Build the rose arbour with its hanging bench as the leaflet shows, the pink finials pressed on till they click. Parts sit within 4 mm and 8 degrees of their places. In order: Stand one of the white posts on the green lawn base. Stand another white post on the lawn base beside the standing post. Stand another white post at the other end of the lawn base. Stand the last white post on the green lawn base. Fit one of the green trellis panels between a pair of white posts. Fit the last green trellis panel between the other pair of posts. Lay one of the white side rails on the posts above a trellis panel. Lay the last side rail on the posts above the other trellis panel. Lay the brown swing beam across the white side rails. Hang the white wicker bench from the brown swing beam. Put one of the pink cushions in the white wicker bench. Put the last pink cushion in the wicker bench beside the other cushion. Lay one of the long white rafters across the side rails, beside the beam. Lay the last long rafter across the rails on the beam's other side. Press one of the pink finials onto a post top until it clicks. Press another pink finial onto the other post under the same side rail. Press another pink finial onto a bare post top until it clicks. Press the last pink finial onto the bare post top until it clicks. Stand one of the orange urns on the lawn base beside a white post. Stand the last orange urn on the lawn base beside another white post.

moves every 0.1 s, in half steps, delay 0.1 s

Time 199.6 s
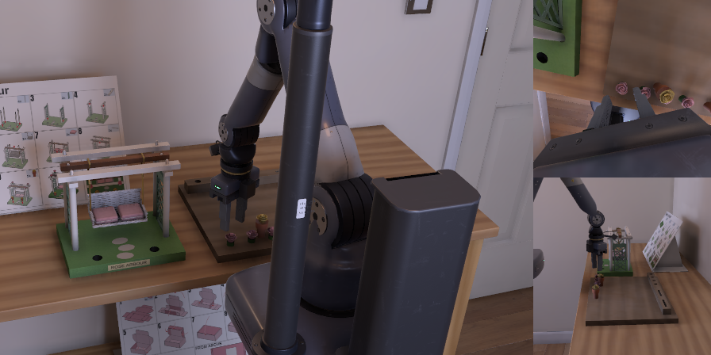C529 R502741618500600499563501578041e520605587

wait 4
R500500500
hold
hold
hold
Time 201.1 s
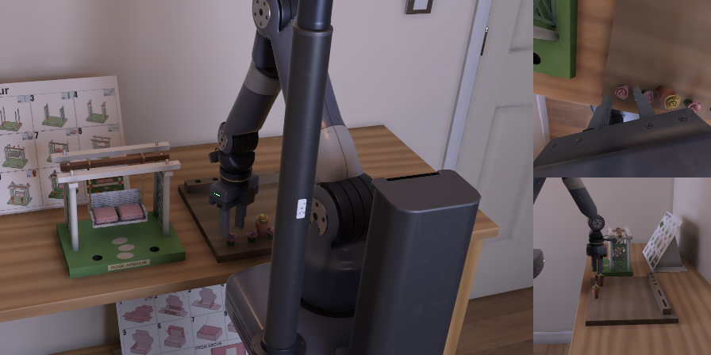C529 R501746617500600499563501578041e518607590

R502532498
R502522498
R502512500
hold
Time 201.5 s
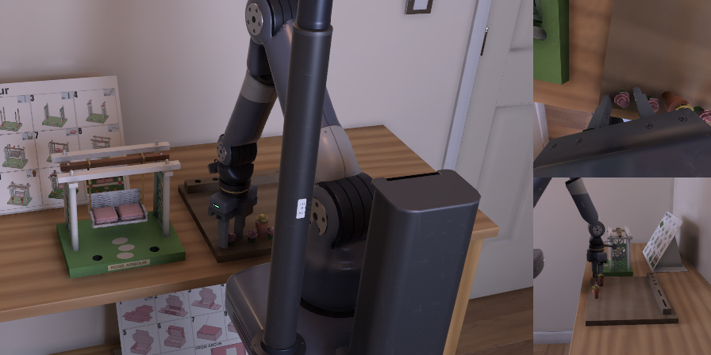C529 R501753617500600499563501578041e515613595

hold
R500498500500500500460
hold
hold
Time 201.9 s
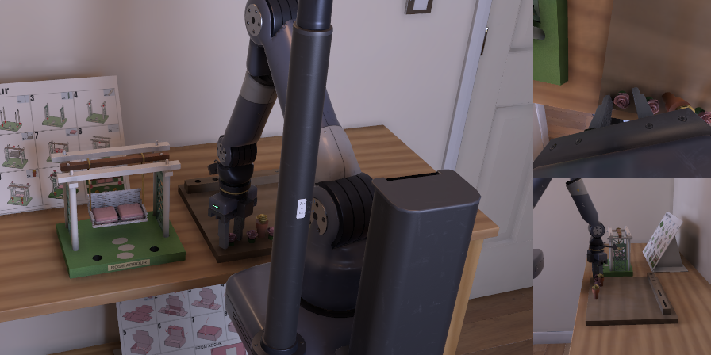C529 R501753618500600499563501578029e515613595

hold
hold
hold
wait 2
R502476498
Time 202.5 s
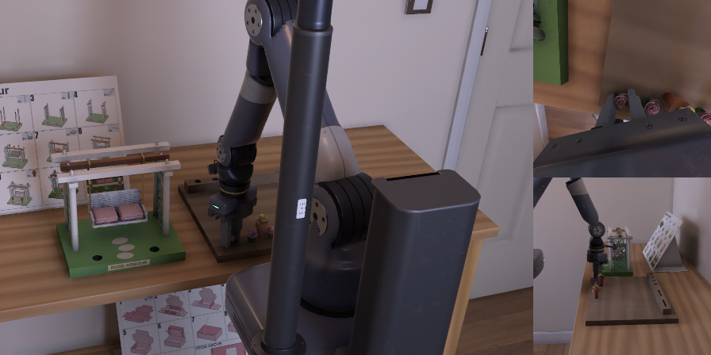C529 R501753618500600499563501578023e515613595

R502450498500504500500
R498422498500508500500
R489402498500510500500
R481392498500512500500
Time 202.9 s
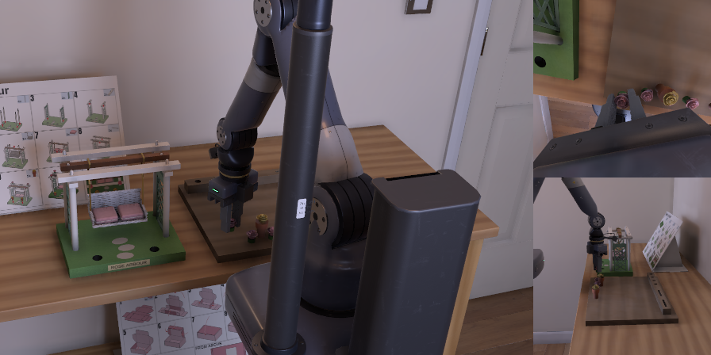C529 R500740618500600499566501575023e519606588

R471392500500514500500
R459396501500514500500
R447400502498514500500
R435410504498516500500
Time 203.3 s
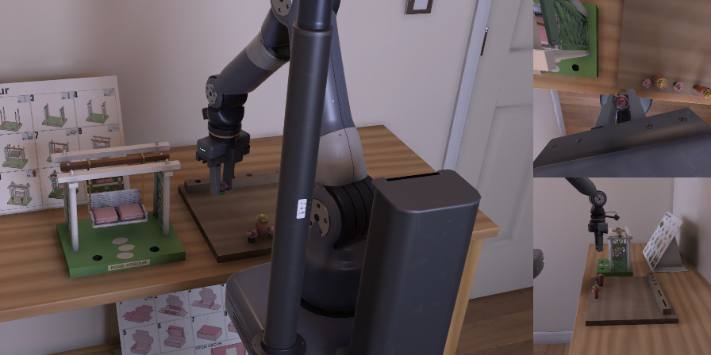C529 R491714618500600499574500567023e526594570

R426422506500516500500
R413434507500516500500
R405444507500516500500
R401456506498514500500
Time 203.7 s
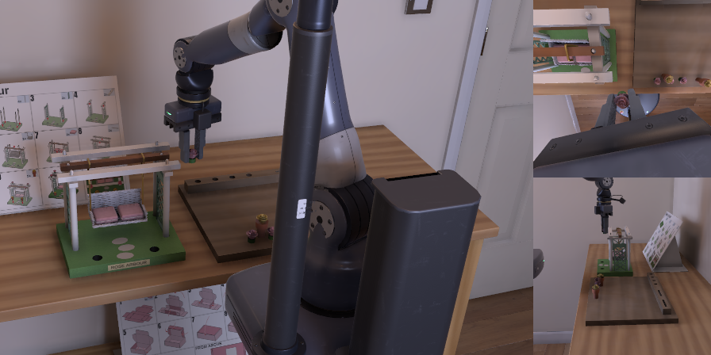C529 R472699620501600500582499557023e521595567

R399466506498514502500
R395474507500514502500
R391478508500514500500
R391486508500512500500
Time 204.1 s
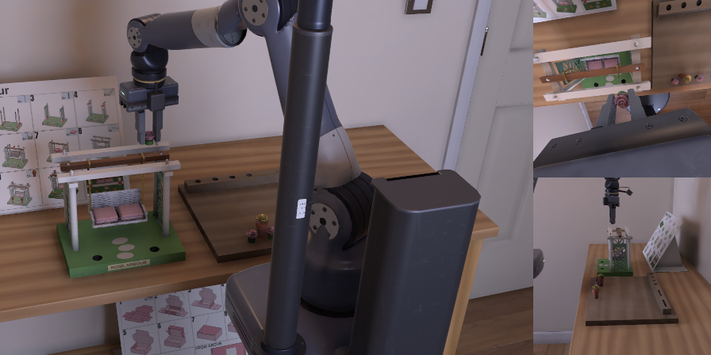C529 R452694621501600499587500550023e513599570

R391492508500512502500
R389498508500512502500
R389502508500510502500
R397510508500510502500
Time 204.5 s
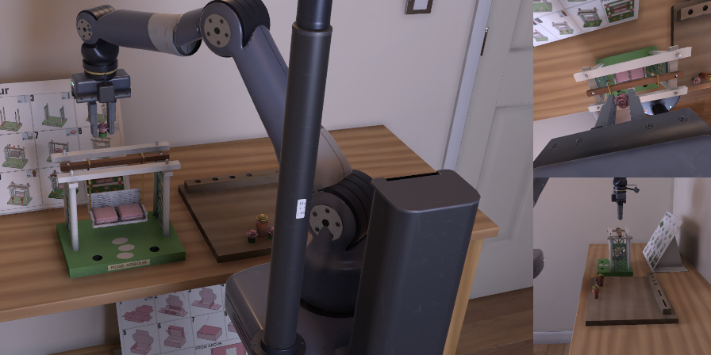C529 R428693623501600499591499542023e497611576

R410516508500510502500
R437522504500506502500
R467524501
R490512500
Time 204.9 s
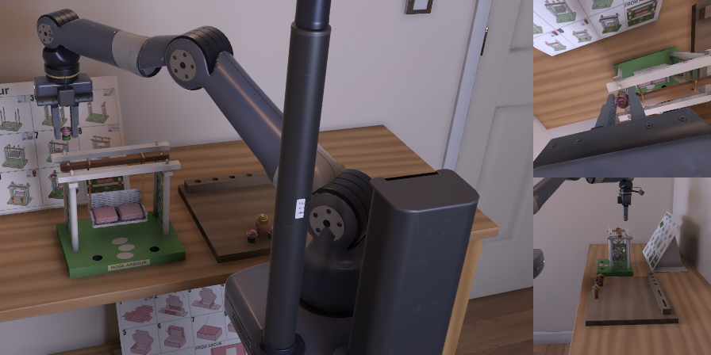C529 R410698625501600499593499536023e482630580

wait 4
R504498499
hold
hold
R504496499
hold
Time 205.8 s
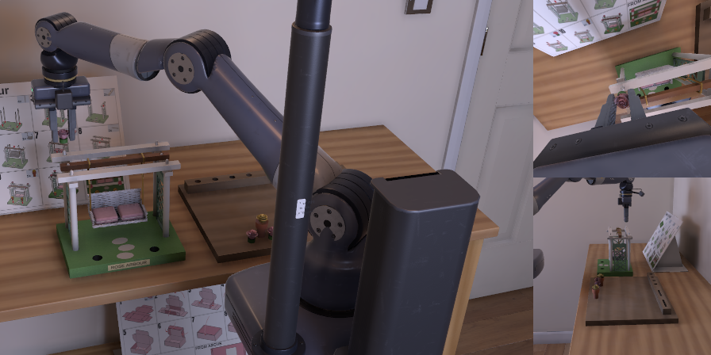C529 R410699625501600499593500537023e482630581

R504498499
hold
hold
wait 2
R502514500
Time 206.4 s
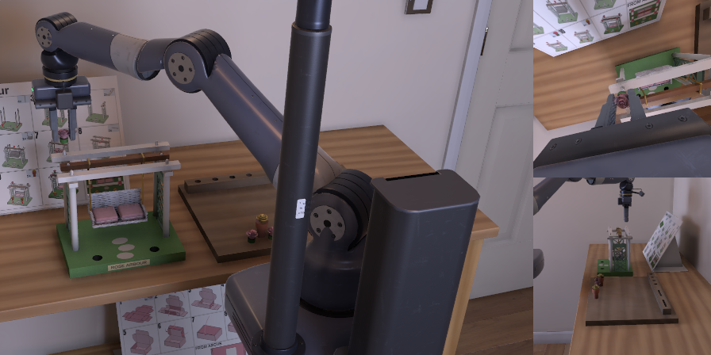C529 R410699625501600499593500537023e482630581

R502528500
R504528499
R502516500
R502508498
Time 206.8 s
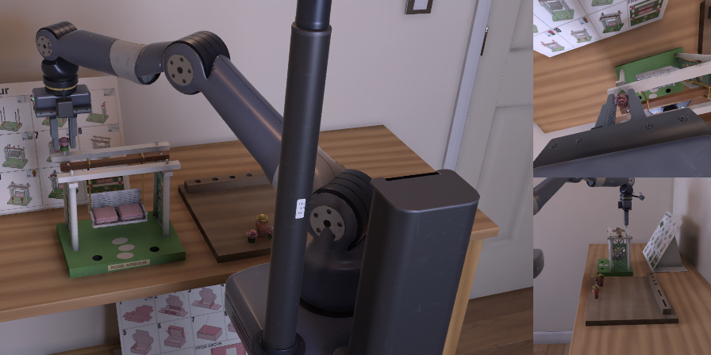C529 R410704625501600499593500537023e481631581

R502506498
R504506499
R504506499
hold
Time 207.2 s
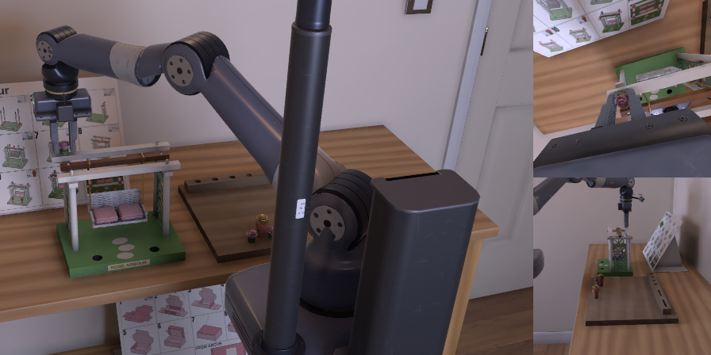C529 R410706625501600499593500537023e481632581

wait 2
R502510500
R502518500
R504524499
R503532497
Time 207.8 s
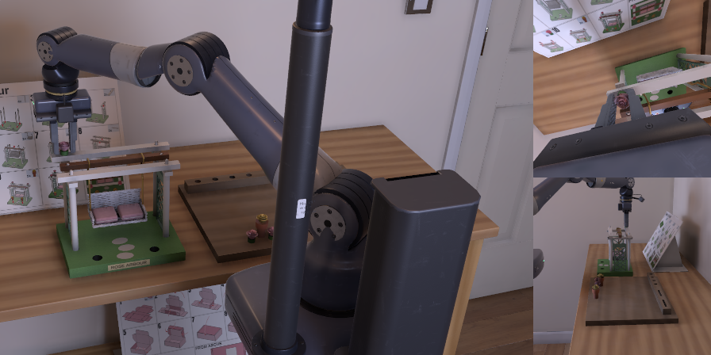C529 R410706625500600500593500537023e481632581

hold
hold
hold
hold
R504520499
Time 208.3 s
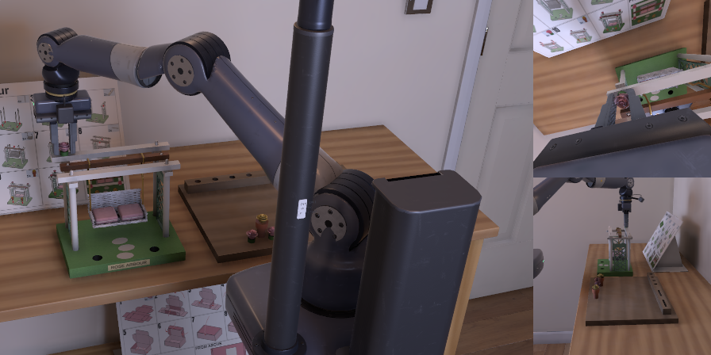C529 R410706625500600500593500537023e481632581

R504510499
R504498499
R504486499
R504484499
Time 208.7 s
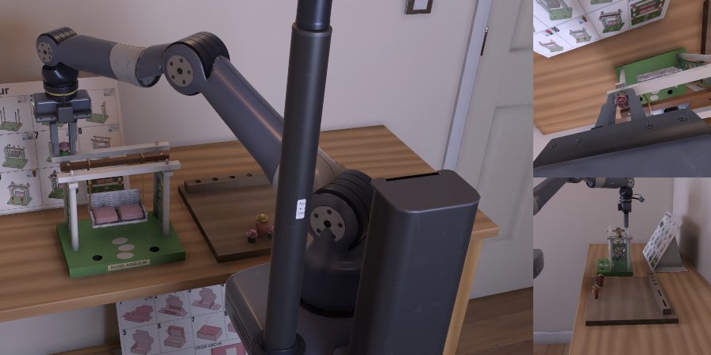C529 R410706625501600499593500537023e481632581

hold
hold
hold
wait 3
R504504499
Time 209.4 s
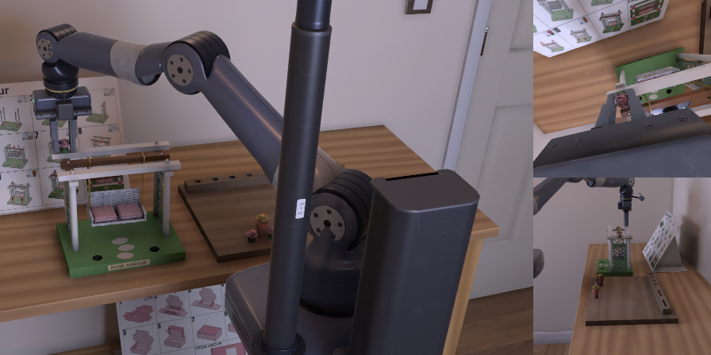C529 R410705625500600499593500537023e481631581

R502510500
R502508498
R503502497500502500515
hold
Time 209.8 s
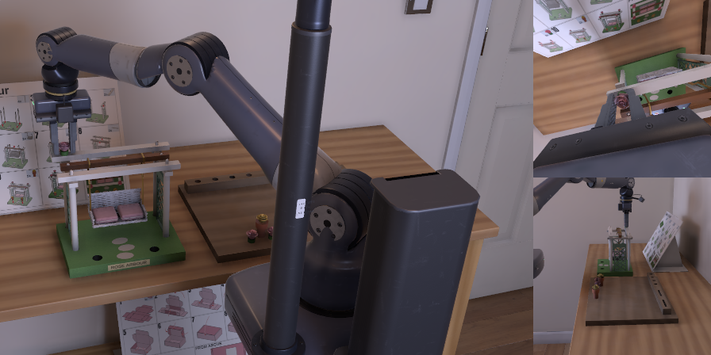C529 R410706625501600499593500536029e481632581

hold
R502498500
hold
hold
R504476499
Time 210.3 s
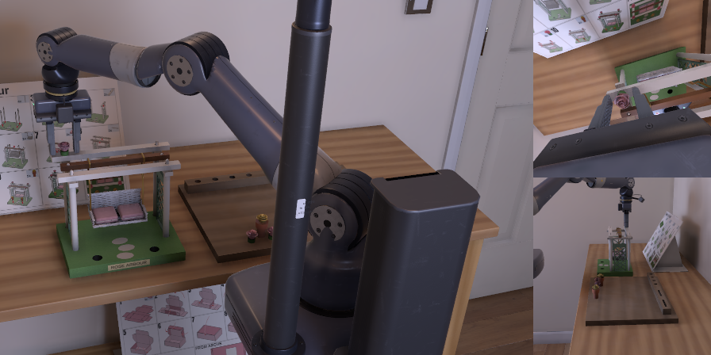C529 R410706625501600499593500536038e481632581

R508454498
R533442501
R564448502500500500503
R593466504
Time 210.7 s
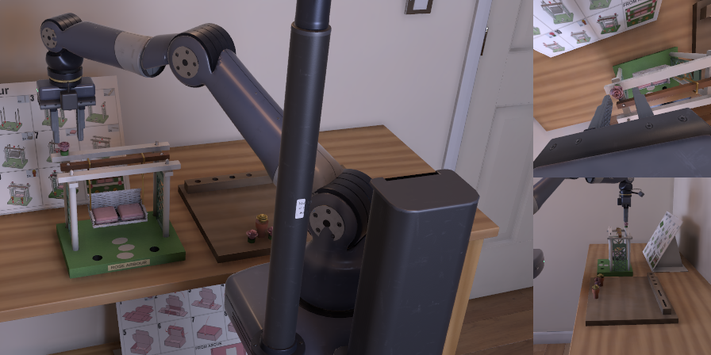C529 R417696625501600499593500536041e487623579

R608488505
R616502505
R616510505
R616514505
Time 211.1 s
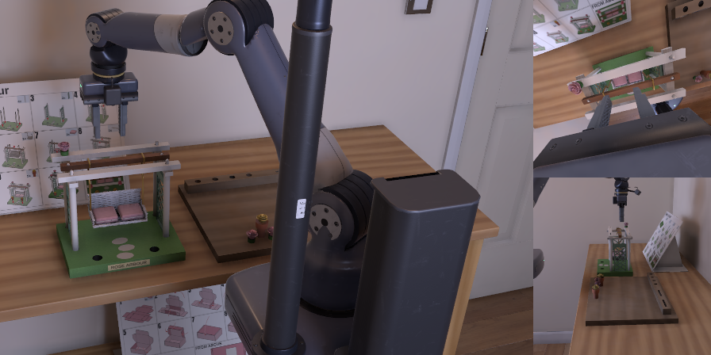C529 R440696627500600499593500536041e503607576

R614514505
R616514505
R614514505
R614514505
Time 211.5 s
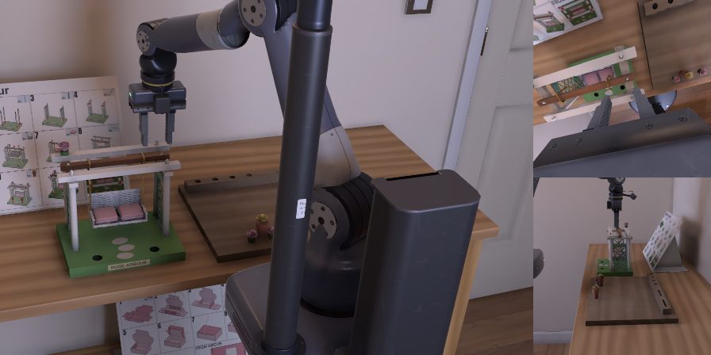C529 R465699628500600499593500536041e516599573

R614516505
R614518505
R614522505
R612526506
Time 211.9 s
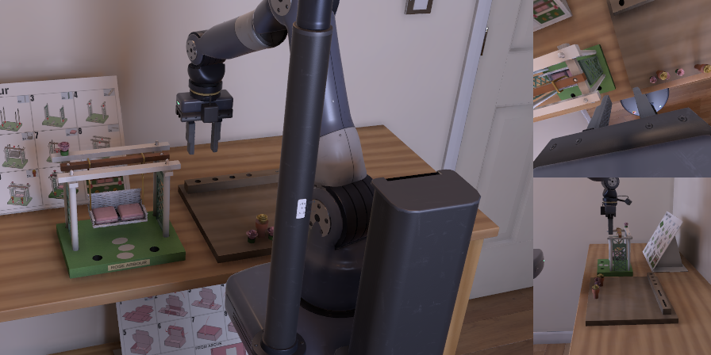C529 R486703629500600499593501536041e525595572

R610530506
R606534505
R604540506
R604550506
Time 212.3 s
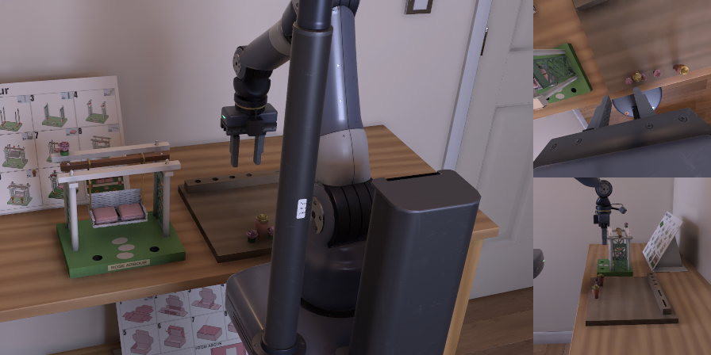C529 R509710629500600499593501536041e533593572

R595558505
R587570505
R577582505
R559588505
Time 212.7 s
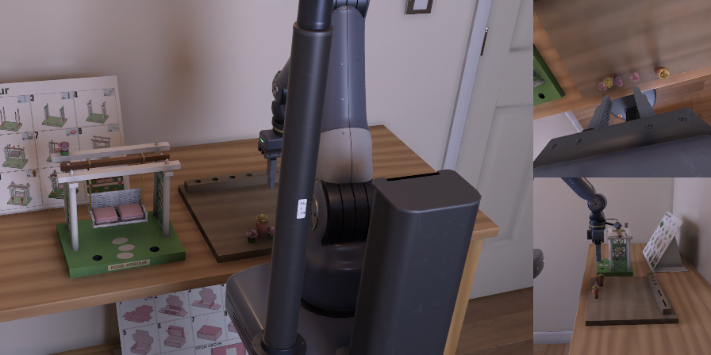C529 R531726631500600498593501536041e540597583

R539588502
R519570502
R508548500
R502522500
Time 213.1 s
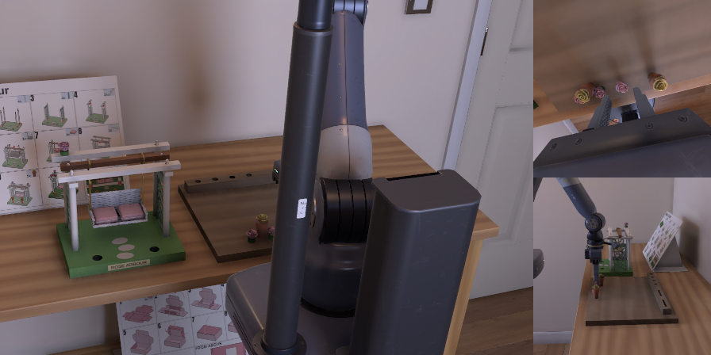C529 R537741631500600498593501536041e541605595

R500504498502502500500
R500498498
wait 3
R500500500
R498500500
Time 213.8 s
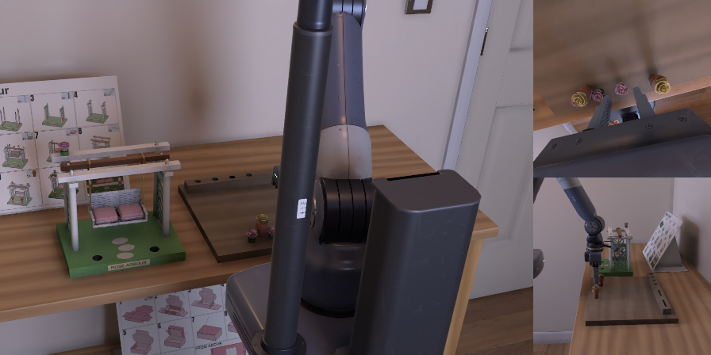C529 R537742631500600499594500535041e541606595

hold
hold
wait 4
R502512498
R502526498500498500500
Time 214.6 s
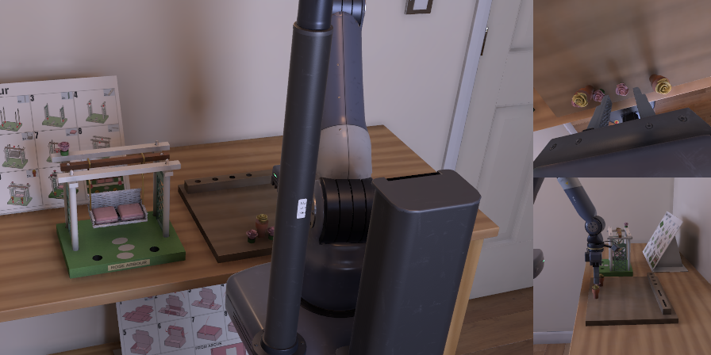C529 R536742631500600499594500535041e541606596

R502536500
R500538502
R500534500
R500524498
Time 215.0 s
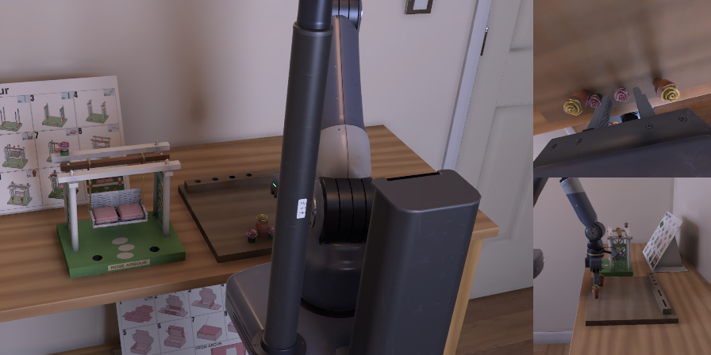C529 R536750631500600499593500536041e540612602

R500512500
hold
hold
R502498498500500500460
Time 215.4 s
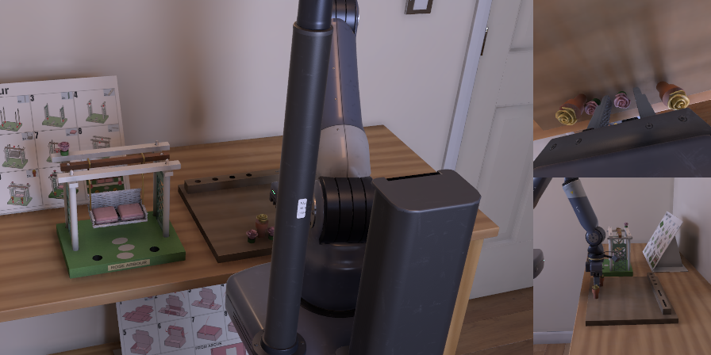C529 R536753631500600499593500536041e540613604

hold
hold
hold
hold
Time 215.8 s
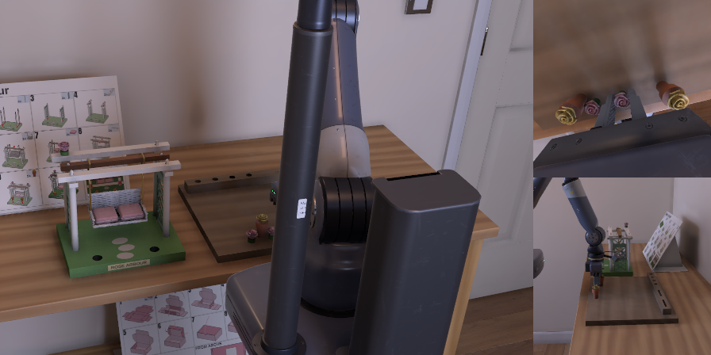C529 R536753631500600499593500536024e540613604

hold
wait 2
R500478498
R498454498
R489428496
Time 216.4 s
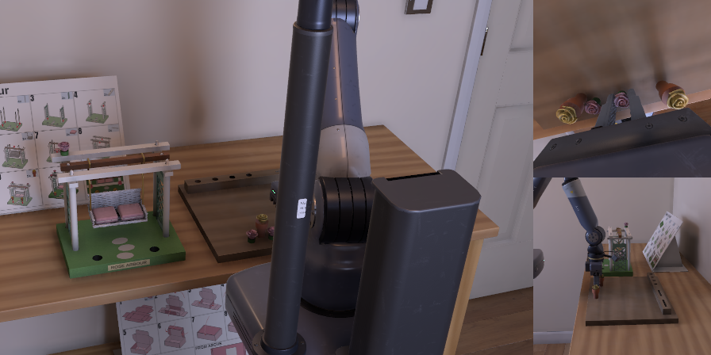C529 R536751631500600499593500536023e540612602

R480412492
R464404487
R449410485
R434418482
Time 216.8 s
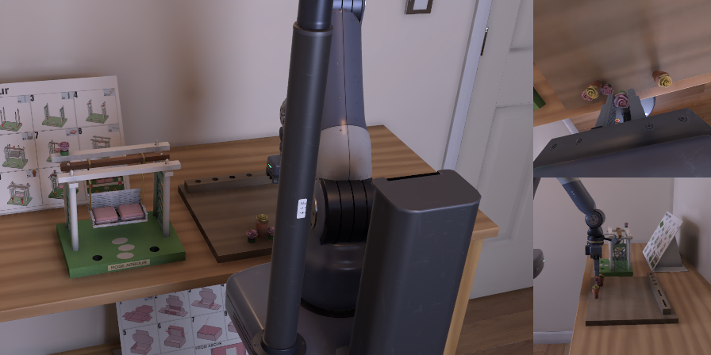C529 R530731629500600499593500536023e538598584

R426430480
R418440479
R411446479
R407454476
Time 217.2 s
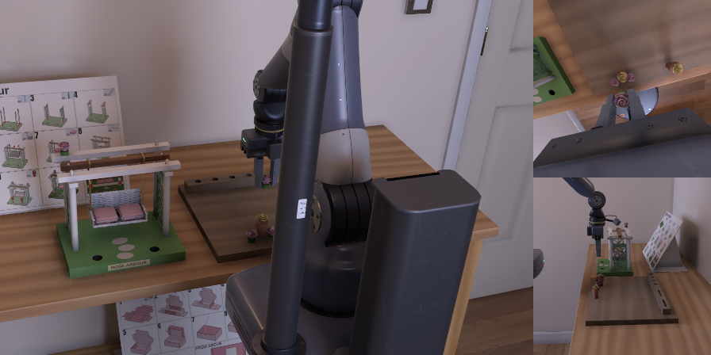C529 R516718626501600499593499536023e535594574

R405460476
R405468476
R405472476
R402476475
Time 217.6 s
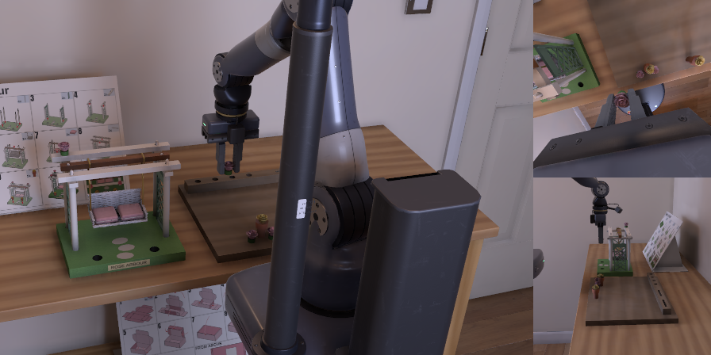C529 R495709621501600499593499536023e529593568

R400478475
R400480475
R398482475
R398486475
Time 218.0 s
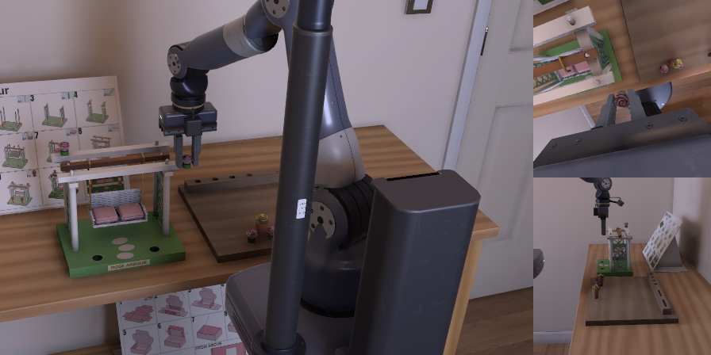C529 R470704615501600499593499536023e518596567

R400488475
R400490475
R398490475
R398490475
